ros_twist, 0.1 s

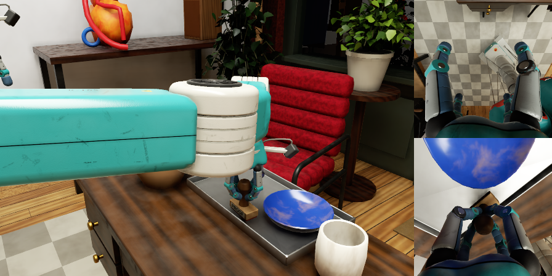R 495 -565 58, 2 1 -100, -70 72 -1, 11, tips 0 -12 122, 14 0 122, 0 13 122, -11 0 122. L 416 -52 300, 0 0 -100, 0 -100 0, 126, tips 0 73 123, 73 0 123, 0 -73 123, -73 0 123. Camera -135 -610 443, 91 18 -38, 19 -98 -1

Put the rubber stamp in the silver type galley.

right_twist: {linear: {x: 0.000, y: -0.002, z: -0.016}, angular: {x: 0.00, y: 0.00, z: 0.00}}
right_gripper: {position: 0.000}
right_thumb: {thumb_x: 0.000, thumb_y: 0.000, thumb_z: 0.000}
right_index: {index_x: 0.000, index_y: 0.000, index_z: 0.000}
right_middle: {middle_x: 0.000, middle_y: 0.000, middle_z: 0.000}
right_ring: {ring_x: 0.000, ring_y: 0.000, ring_z: 0.000}
left_twist: {linear: {x: 0.000, y: 0.000, z: 0.000}, angular: {x: 0.00, y: 0.00, z: 0.00}}
left_gripper: {position: 0.126}
left_thumb: {thumb_x: 0.000, thumb_y: 0.000, thumb_z: 0.000}
left_index: {index_x: 0.000, index_y: 0.000, index_z: 0.000}
left_middle: {middle_x: 0.000, middle_y: 0.000, middle_z: 0.000}
left_ring: {ring_x: 0.000, ring_y: 0.000, ring_z: 0.000}
